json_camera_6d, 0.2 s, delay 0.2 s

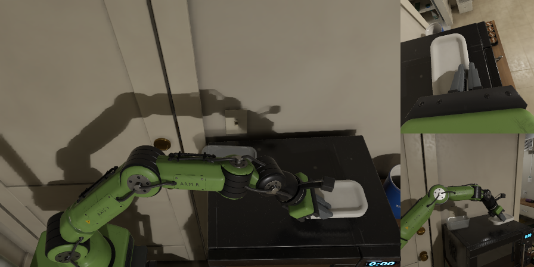R 304 188 815, 74 44 51, -4 78 -63, 11. Camera 843, -10 -65 -75
{"arm": {"position": [0.304, 0.188, 0.815], "rotation": [0.672, -0.447, -0.590, -0.037, 0.776, -0.630], "gripper": 0.011}}

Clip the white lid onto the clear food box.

{"arm": {"position": [0.224, 0.142, 0.828], "rotation": [0.685, -0.384, -0.619, -0.068, 0.813, -0.579], "gripper": 0.000}}
